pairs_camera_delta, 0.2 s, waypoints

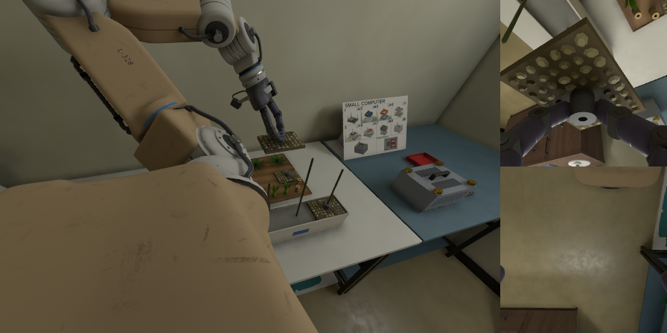R 381 354 60, 0 76 65, -23 -63 74, 126, tips 0 -74 146, 0 74 147. L 83 -87 489, 48 75 46, 30 -63 72, 15, tips 0 15 146, 0 -16 146. Base. Head 77 40. Camera 616, 0 -76 -65

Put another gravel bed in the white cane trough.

R: position x=+1 y=+0 z=+1 rotation rx=+0.1 ry=+0.0 rz=-0.1 thumb thumb_x=+0 thumb_y=+0 thumb_z=+0 index index_x=+0 index_y=+0 index_z=+0 | L: position x=+42 y=+14 z=-29 rotation rx=-0.7 ry=-0.2 rz=-0.3 grip=-15 thumb thumb_x=+0 thumb_y=-15 thumb_z=-7 index index_x=+0 index_y=+23 index_z=-11 | base forward=+0 left=+0 turn_left=+0.0 | head pan=-0.1 tilt=+0.0
